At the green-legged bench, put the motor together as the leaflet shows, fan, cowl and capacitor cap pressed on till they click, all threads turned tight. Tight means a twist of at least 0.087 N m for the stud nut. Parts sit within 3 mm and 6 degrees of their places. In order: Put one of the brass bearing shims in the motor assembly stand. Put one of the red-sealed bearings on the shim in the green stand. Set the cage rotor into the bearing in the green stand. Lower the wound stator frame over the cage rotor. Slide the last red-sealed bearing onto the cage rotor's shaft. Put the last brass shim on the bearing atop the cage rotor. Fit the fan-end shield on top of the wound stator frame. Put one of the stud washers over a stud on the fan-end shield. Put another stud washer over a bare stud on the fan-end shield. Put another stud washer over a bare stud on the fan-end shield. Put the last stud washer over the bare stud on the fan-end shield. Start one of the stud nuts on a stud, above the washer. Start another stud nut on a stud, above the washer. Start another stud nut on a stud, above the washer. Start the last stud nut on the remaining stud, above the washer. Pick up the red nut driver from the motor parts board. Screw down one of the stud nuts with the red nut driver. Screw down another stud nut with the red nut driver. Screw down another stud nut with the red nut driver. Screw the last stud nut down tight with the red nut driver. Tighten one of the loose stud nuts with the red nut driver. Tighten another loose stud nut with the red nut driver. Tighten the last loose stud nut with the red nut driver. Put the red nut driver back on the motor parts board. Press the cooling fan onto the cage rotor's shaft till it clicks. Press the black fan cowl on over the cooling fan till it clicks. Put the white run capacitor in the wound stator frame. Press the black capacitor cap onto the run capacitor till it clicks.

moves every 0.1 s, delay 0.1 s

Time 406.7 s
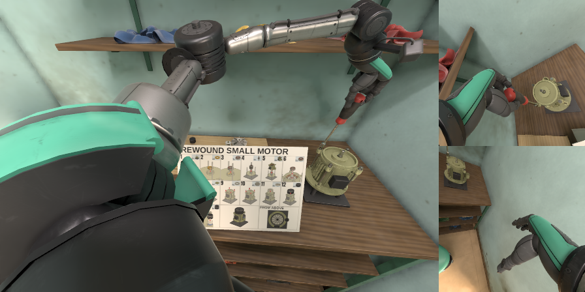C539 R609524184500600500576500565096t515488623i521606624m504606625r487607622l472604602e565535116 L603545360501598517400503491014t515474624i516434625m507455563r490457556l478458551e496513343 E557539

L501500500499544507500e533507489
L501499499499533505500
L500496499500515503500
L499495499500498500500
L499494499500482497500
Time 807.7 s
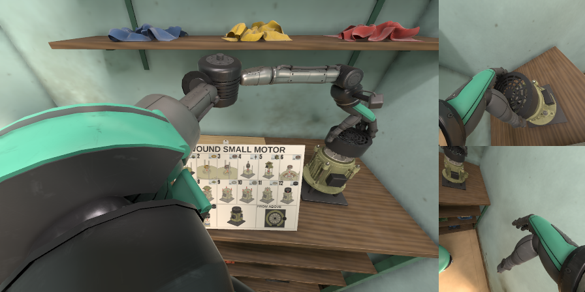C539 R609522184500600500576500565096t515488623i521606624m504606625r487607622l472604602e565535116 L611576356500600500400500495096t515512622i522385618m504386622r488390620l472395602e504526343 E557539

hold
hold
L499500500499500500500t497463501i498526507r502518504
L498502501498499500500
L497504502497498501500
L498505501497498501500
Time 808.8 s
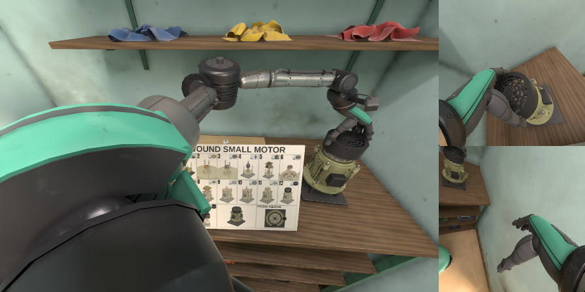C539 R609522184500600500576500565096t515488623i521606624m504606625r487607622l472604602e565535116 L610579356499600496400499493096t515512622i522385618m504386622r488390620l472395602e504528344 E557539

L500505500
L500505500
L500505500
L500505500
L500506500i498526507r502520504
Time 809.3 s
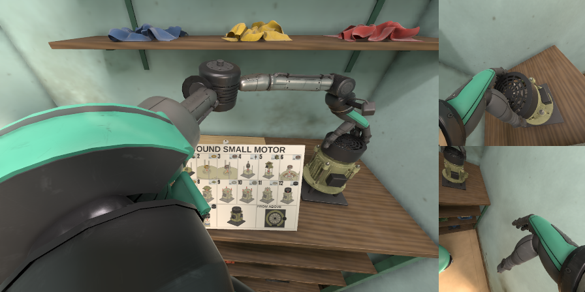C539 R609522184500600500576500565096t515488623i521606624m504606625r487607622l472604602e565535116 L610582356499600496400499493096t515512622i522385618m504386622r487390620l472395602e504529344 E557539

L499506500
L499506500
L500505500
L500505500e501497500
L500505500e501497499
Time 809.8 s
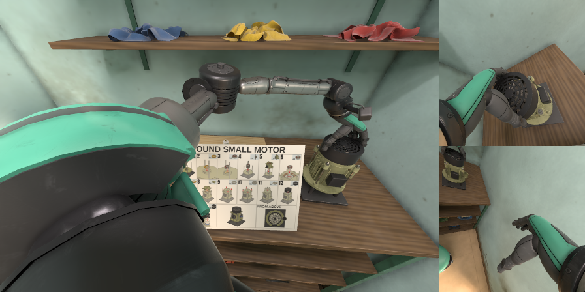C539 R609522184500600500576500565096t515488623i521606624m504606625r487607622l472604602e565535116 L610585356499600496400499493096t516512622i522385618m504386622r487390620l472395602e504530344 E557539

L500505499e501502500
L500505499e500503500
L500506500
L500504500
L500507500
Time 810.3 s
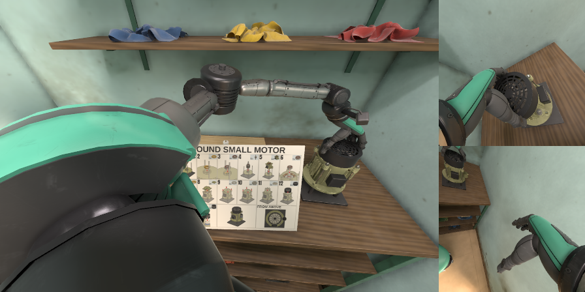C539 R609523184500600500576500565096t515488623i521606624m504606625r487607622l472604602e565535116 L610588356499600496400499493096t516512622i522385618m504386622r487390620l472395602e504531344 E557539

L499509500
L499511500
L500512500
L500513500
hold
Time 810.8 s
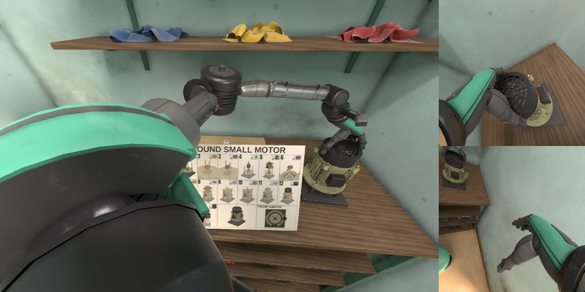C539 R609523184500600500576500565096t515488623i521606624m504606625r487607622l472604602e566535116 L611589357501600497400500492096t516512622i522385618m504386622r487390620l472395602e505531344 E557539

Lt501455501i499525507m500520503r501508502
hold
L499510500
L500508501
L500505501
L500503500
L500501500
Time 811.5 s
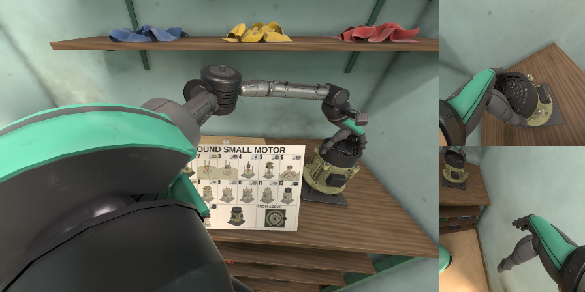C539 R609523184500600500576500565096t515488623i521606624m504606625r487607622l472604602e566535116 L611588357500600496400500493096t517512622i522385618m503385622r487389620l472395602e505531344 E557539

L500499500
hold
hold
Lt498456500r501508502
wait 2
L500502500
L499504501499501500500
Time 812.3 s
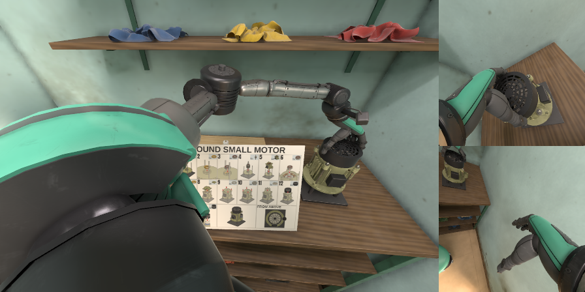C539 R609523184500600500576500565096t515488623i521606624m504606625r487607622l472604602e565535116 L610588356499600496400499493096t517511622i521384618m503385622r487389620l472395602e504531344 E557539

L499506501
L500508500t497457500m502521503
L500510500
L500513500
L500515500t496457500i499527508r502508502
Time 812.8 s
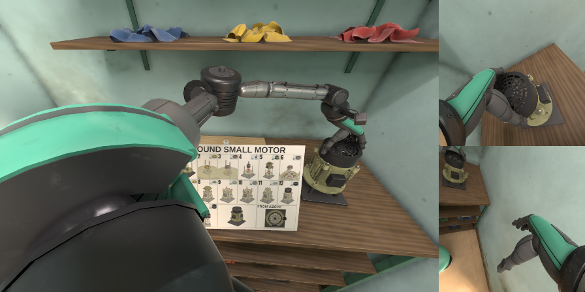C539 R609523184500600500576500565096t515488623i521606624m504606625r487607622l472604602e566535116 L611589357500600496400500493096t518511622i521384617m503385622r487389619l472395602e505532344 E557539

L500516500t499456500i499526507m501521503r501508502
L500517500500501501500
L500517500
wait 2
L500514500
L500512500
L500510500
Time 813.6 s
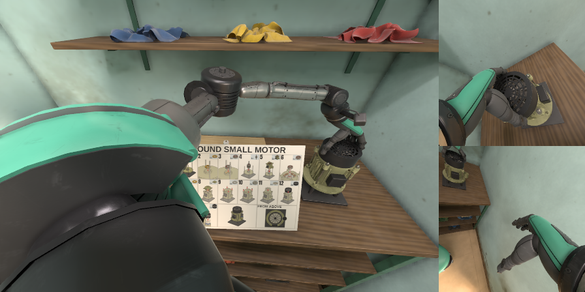C539 R609523184500600500576500565096t515488623i521606624m504606625r487607622l472604602e566535116 L611589357500600496400500494096t518511622i521384617m503385622r486389619l472395602e505532344 E557539

L500507500
L500505500
L500502500
L500500500
L500498500
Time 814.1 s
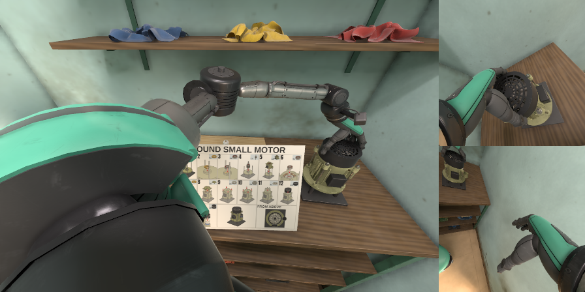C539 R609523184500600500576500565096t515488623i521606624m504606625r487607622l472604602e565535116 L610589357500600496400499494096t518511622i521384617m503385622r486389619l472395602e504532344 E557539

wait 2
L500498500
Lt498468503i499519507m501516503r501505502
Lt499489502i500506503m500505501r500502501
Lt500501500i500499500m500499500r500499500
Lt500501499i500500499m500499499r500499499l500498499
Lt500501499i500499499m500498499r500498498l500497498
Lt500501499i500499498m500498498r500497498l500497498
Lt499505497i500494495m500494495r500493495l500493495
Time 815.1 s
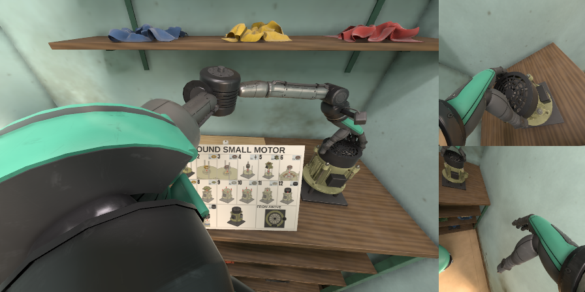C539 R609523184500600500576500565096t515488623i521606624m504606625r487607622l472604602e565535116 L610589357500600496400499494096t519514621i521381616m503383621r486387618l472393601e504532344 E557539

Lt500513493i500492494m501495495r501492494l501493494
Lt498511494i500494496m501497496
Lt500508496i500499500r501497498l500495496
Lt497502498i500503502l499496497
L500500500t498501499i500504503m500501500
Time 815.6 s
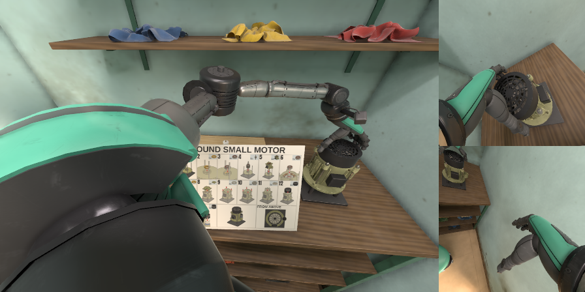C539 R609523184500600500576500565096t515488623i521606624m504606625r487607622l472604602e565535116 L610588357500600496400499494096t517526615i521374610m504378616r487379612l473388596e504532344 E557539

L500499500i500504503l499496497
L500494500
L500488500e500492500
L500480500e499489500
L500476500e498488499
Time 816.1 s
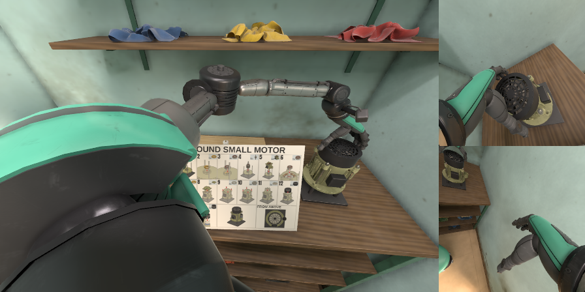C539 R609523184500600500576500565096t515488623i521606624m504606625r487607622l472604602e565535116 L610586357500600496400499494096t515527614i521379614m504379616r487379612l472384593e504531344 E557539

L500477500
L500482500
L500485500
L500488500
L500493500
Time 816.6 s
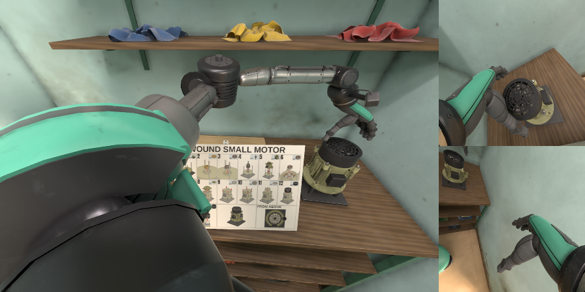C539 R609522184500600500576500565096t515488623i521606624m504606625r487607622l472604602e565535116 L610576357500600496400499494096t515527614i521379614m504379616r487379612l472384593e503526344 E557539

hold
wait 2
Lt500499501i500502502m501501501r500501501
Lt500495504i501507506m501505504r500519504l500506505
Lt501490507i502513509m502510507r501563494l503540514
Lt498487507i502513508m502513508r502576468l506570496
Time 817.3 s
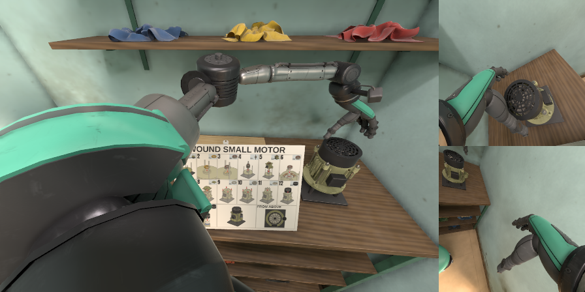C539 R609522184500600500576500565096t515488623i521606624m504606625r487607622l472604602e565535116 L610574357500600496400499494096t515524616i522382618m504381618r487389616l472387596e503525343 E557539

Lt501490505m502511506r502558451l507569464
Lt500494503m501506503r501523459l504538455
Lr501504481l502509471
hold
Lr501500498l501500498
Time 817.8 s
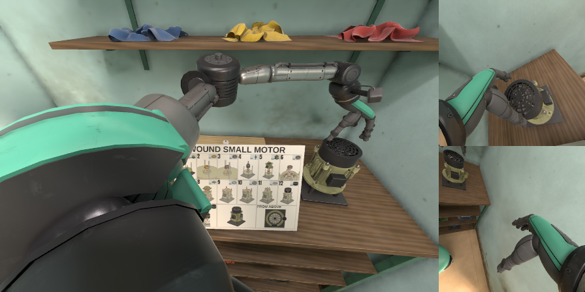C539 R609522184500600500576500565096t515488623i521606624m504606625r487607622l472604602e565535116 L610574357500600496400499494096t515512623i523394624m507393625r490460568l479461563e503525343 E557539

Ll500500498 B505496499
Ll500500498 B514490497
Ll500500498 B524483495
Ll500500498 B531479493
B534476493
B533477493
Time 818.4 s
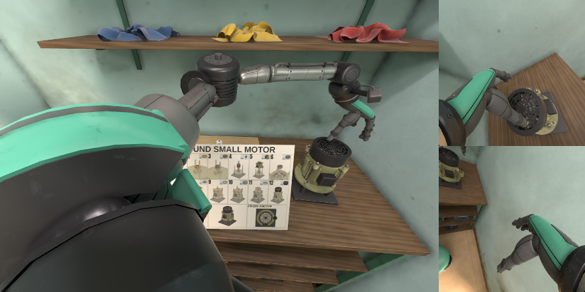C539 R609522184501600500576499565096t515488623i521606624m504606625r487607622l472604602e569535116 L610573357500600496400500494096t516512623i523394624m507393625r490460566l479461561e508525343 E557539

B527481494
B519487495
hold
hold
hold
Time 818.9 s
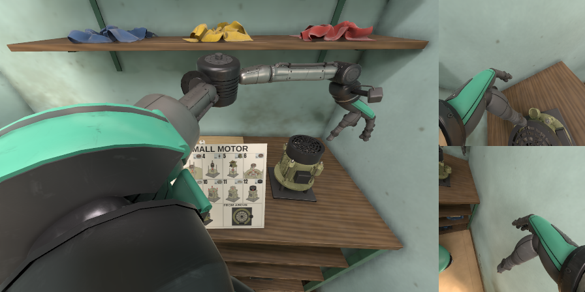C539 R609523184499600500576500565096t515488623i521606624m504606625r487607622l472604602e564535116 L610575357499600496400499494096t516512623i523394624m507393625r490460566l478461560e502525343 E557539

hold
hold
hold
L494500503501498500500t499490501i500505501m500506500
L483499507502495500500t499484501i500511501m500512500
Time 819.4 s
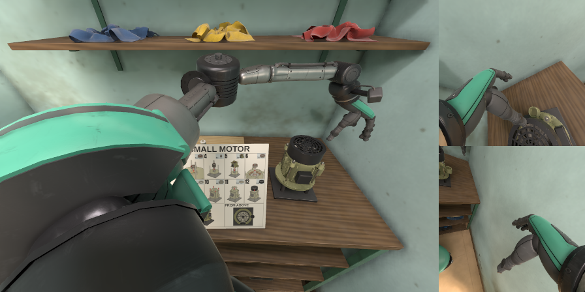C539 R609523184500600500576500565096t515488623i521606624m504606625r487607622l472604602e565535116 L610574357500600496400499494096t516512623i523394624m507393625r490460566l478461560e503525343 E557539

L472499512503491500500t500485501i500514501m500513500
L466499515504489500500t500488500i500512500m500513500
L461500518505487501500t500488500i500512500m500512500
L458500519505486502500t500492500i500512500m500512500
L456501520506486502500t500496500i501500500m500502500e461495504
